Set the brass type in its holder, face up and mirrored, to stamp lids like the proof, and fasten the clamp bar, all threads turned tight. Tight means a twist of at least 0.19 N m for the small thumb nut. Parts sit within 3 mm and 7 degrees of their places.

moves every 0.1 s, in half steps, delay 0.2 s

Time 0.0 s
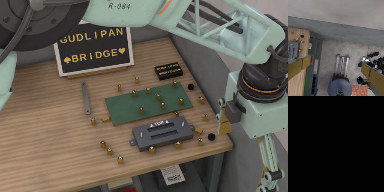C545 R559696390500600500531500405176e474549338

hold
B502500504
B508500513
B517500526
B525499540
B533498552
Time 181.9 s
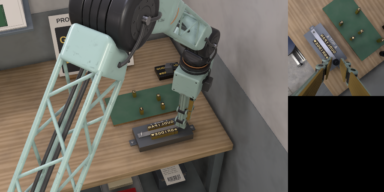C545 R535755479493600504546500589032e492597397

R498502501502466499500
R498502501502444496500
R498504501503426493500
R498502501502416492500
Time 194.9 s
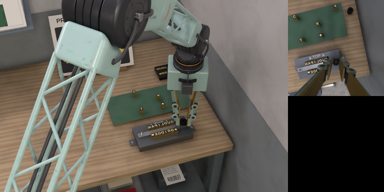C545 R535756479500600501599500486024e488597399

R500500500503580501500
R500500500500580500500
R498500501498580501500
R498500501499580503500
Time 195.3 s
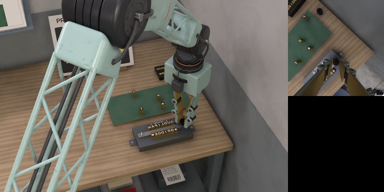C545 R535756479500600501574500432024e488597399

R498500501500580500500
R500500500500578500500
R498500501500578500500
R498498501501580502500
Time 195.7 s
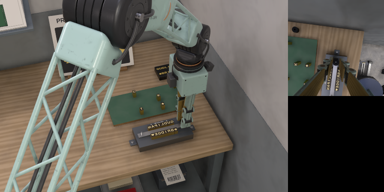C545 R535756479500600500522500402024e488598399

R498498501501580502500
R498498501501580502500
R498498501500580500500
R498498501500580500500
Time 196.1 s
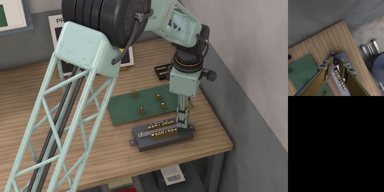C545 R535756479500600500463500407024e488597399

R498498501501578502500
R498498501501578502500
R498498501501580502500
R498498501500580500500
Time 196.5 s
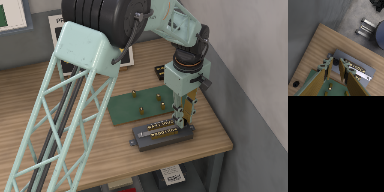C545 R535756479500600500417500444024e488597399

R498498501498578501500
R499498503499572503500
R498498501501562502500
R498498501503538501500
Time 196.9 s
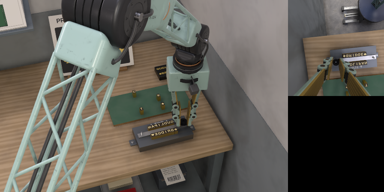C545 R535756479500600500400500501024e488598399

R498498501500514500500
hold
R499498503500500500500
hold
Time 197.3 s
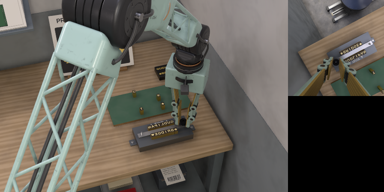C545 R534756479500600500405500531024e488597399

R500498500503500501510
R500498500503500501508
R498498501500498500500
hold
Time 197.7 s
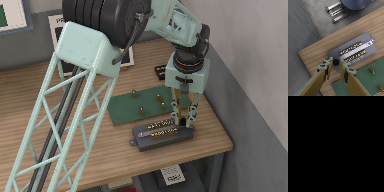C545 R534756479500600500405500532024e488597399

R500500500500498500500
R502500499500480500500
R500500500500456500500
R501500502500438500500
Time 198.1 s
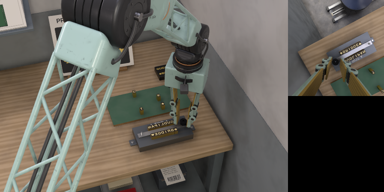C545 R534756479500600500405500531032e488597399

R500500500500426500500
R500500500500422500500
R500500500500422500500
R500500500500420500500
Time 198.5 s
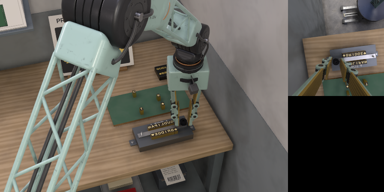C545 R534756479500600500401500488032e488597399

R500500500501420502500
R500500500501420502500
R502500499500420500500
R500500500500420500500
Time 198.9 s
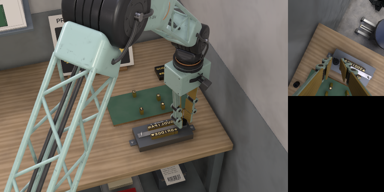C545 R534756479500600500425500434032e488597399

R500500500500422500500
R500500500500422500500
R500500500502420499500
R500500500502420499500
